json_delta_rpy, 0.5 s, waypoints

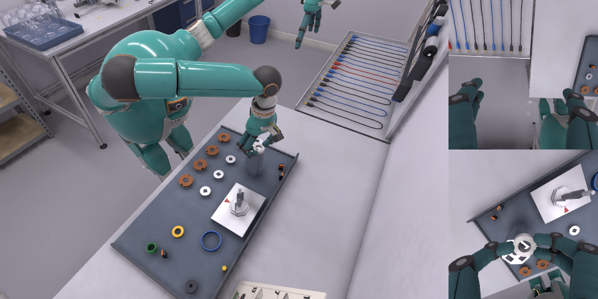R 552 -106 160, 1 1 -100, -42 -91 -1, 26, tips 0 -21 129, 12 22 130, -12 22 130. L 485 349 301, 0 0 -100, 0 -100 0, 126, tips 0 75 145, 12 -74 147, -12 -74 147. Base. Camera 748 -564 728, -38 54 -76, 83 55 -2

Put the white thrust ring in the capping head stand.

{"right": {"position": {"x": 11.8, "y": -107.3, "z": -2.6}, "rotation": {"roll": 0.3, "pitch": 0.6, "yaw": -52.2}, "grip": 0.09, "thumb": {"thumb_x": 0.0, "thumb_y": 4.7, "thumb_z": -1.6}, "index": {"index_x": 0.0, "index_y": -4.7, "index_z": -1.8}, "middle": {"middle_x": 0.0, "middle_y": -3.6, "middle_z": -1.6}}, "left": {"position": {"x": 0.4, "y": -0.3, "z": -0.1}, "rotation": {"roll": 0.1, "pitch": 0.0, "yaw": 0.0}}, "base": {"forward": -0.1, "left": -0.1, "turn_left": 0.0}}
